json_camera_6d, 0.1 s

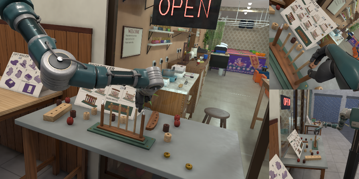R 22 80 910, -10 87 48, -9 -49 87, 21, tips 16 29 124, 23 65 125, 6 65 125, -10 41 66, -21 39 60. Base. Camera 504, 9 -96 -28
{"arm": {"position": [0.022, 0.080, 0.910], "rotation": [-0.990, -0.047, -0.130, -0.091, -0.486, 0.869], "gripper": 0.021, "thumb": [0.016, 0.029, 0.124], "index": [0.023, 0.065, 0.125], "middle": [0.006, 0.065, 0.125], "ring": [-0.010, 0.041, 0.066], "little": [-0.021, 0.039, 0.060]}, "base": [0.000, 0.000, 0.000]}

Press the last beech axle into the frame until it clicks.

{"arm": {"position": [0.021, 0.087, 0.915], "rotation": [-0.990, -0.047, -0.130, -0.091, -0.486, 0.869], "gripper": 0.020, "thumb": [0.016, 0.029, 0.124], "index": [0.023, 0.066, 0.125], "middle": [0.006, 0.065, 0.125], "ring": [-0.010, 0.041, 0.066], "little": [-0.021, 0.039, 0.060]}, "base": [0.000, 0.000, 0.000]}
